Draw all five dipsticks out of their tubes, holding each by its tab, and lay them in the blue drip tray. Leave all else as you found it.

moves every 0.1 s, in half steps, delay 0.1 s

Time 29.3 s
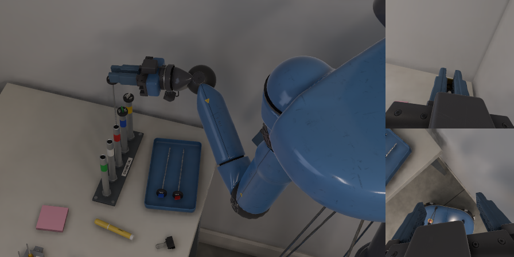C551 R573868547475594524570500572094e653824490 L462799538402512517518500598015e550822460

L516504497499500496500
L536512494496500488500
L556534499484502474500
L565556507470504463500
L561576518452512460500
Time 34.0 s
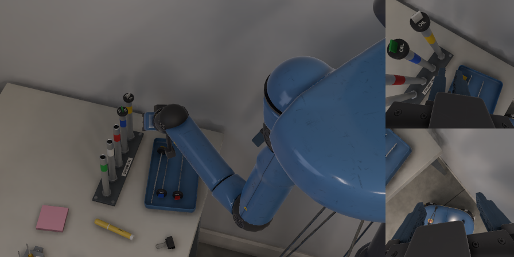C551 R573868547475594524570500572094e653824490 L486860548473575561596518521018e552824450

L447440476568492498500
L446454485560496500500
L447466492552500504500
L458482503538502505500
L472496513525500505500
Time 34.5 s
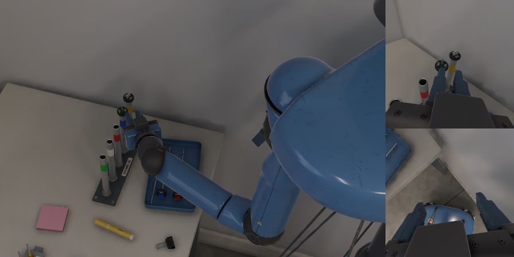C551 R573868547475594524570500572094e653824490 L471846543470526592595500531018e555824445

L486502511
hold
hold
hold
L496502514
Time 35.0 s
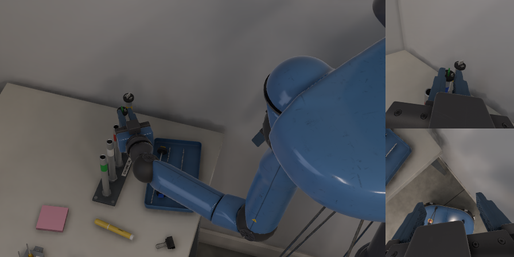C551 R573868547475594524570500572094e653824490 L469846545469518593595500531018e553824446

L492506528501500502500
L490506532501498502500
L488506530500498500482
L494504521
L498500510
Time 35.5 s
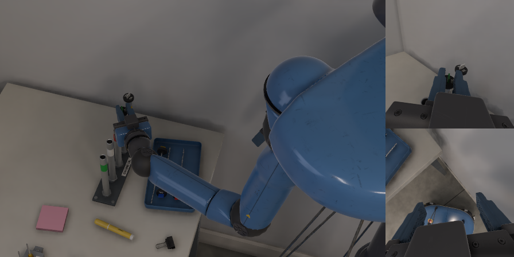C551 R573868547475594524570500572094e653824490 L466847551468517593595500532018e549824450

hold
hold
hold
hold
hold
hold
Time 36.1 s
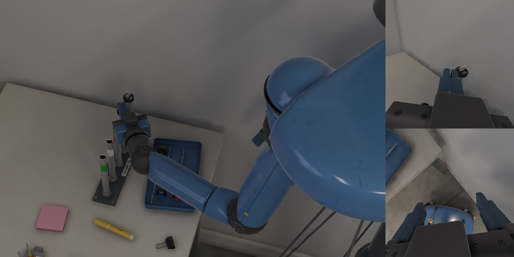C551 R573868547475594524570500572094e653824490 L466847552468517593595500532002e548823450

L500478500
L500452500
L500426500
L500406500
L500394500
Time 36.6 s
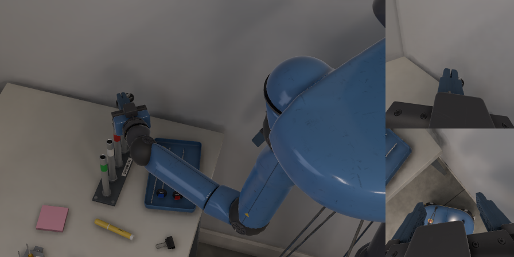C551 R573868547475594524570500572094e653824490 L466832552468518593595500532002e549823450

L500392500
L500394500
L500396500
L500412500
L500434500
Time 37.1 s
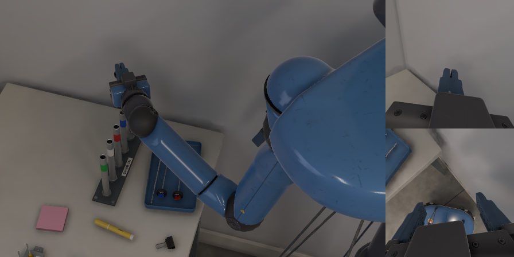C551 R573868547475594524570500572094e653824490 L466804552468518593595500532002e544823453

L500462500
hold
hold
hold
L516502497496500498500
L535510495486498496500
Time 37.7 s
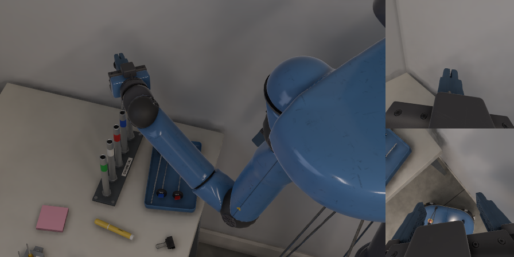C551 R573868547475594524570500572094e653824490 L466799552468517593595500532002e543822454

L557526494472500494500
L571548496458502493500
L574570499447504495500
L569588503439506495500
L561596505438508497500
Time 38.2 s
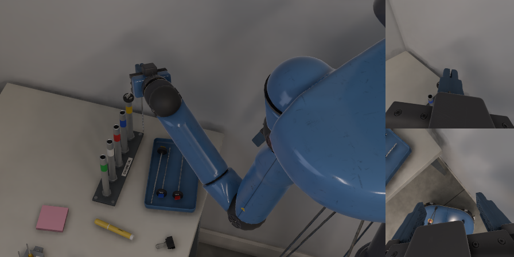C551 R573868547475594524570500572094e653824490 L484813551471552580595507530002e548823455

L553602505438512497500
L548604505440514492500
L545604505441516491500
L541602506441516491500
L535602505443516490500
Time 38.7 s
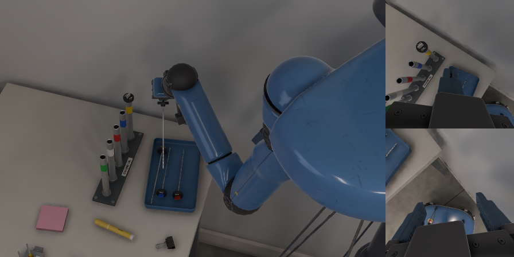C551 R573868547476594524570500572094e653824490 L497842553483590541598514511002e544820467

L531604503446518487500
L528602503450518486500
L524600501459514487500
L518600500468512490500
L516594500479506494500
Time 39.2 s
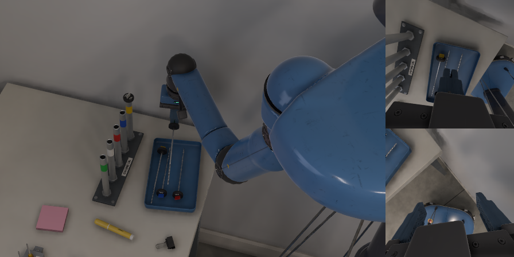C551 R573868547476594524570500572094e653824490 L505871554497600497600503491002e540812484

L510582500492502496500
L504560499
L502538499
L502518499
hold
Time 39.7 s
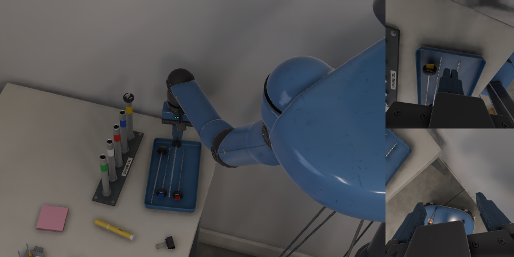C551 R573868547475594524570500572094e653824490 L507888554499600491599500489002e538809488

hold
L500516500498500501500
L500532500
L500536500
L500532500500500500516
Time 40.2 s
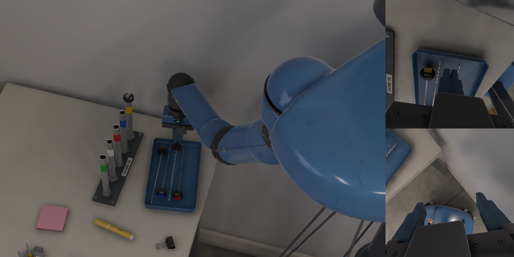C551 R573868547475594524570500572094e653824490 L507893554499599490599500489002e537808491

L500522500
L500508500
hold
hold
L500500500
